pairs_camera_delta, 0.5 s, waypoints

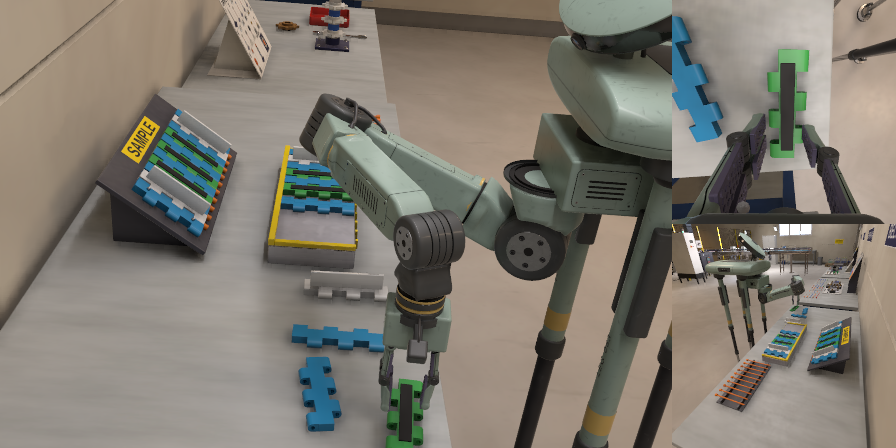R 97 234 1086, -7 88 47, 99 11 -5, 41. Base. Camera 769, 7 -88 -47

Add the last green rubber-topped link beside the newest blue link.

position x=-6 y=+36 z=+22 rotation rx=-0.5 ry=+0.0 rz=-0.1 grip=+8 | base forward=+0 left=+0 turn_left=+0.0
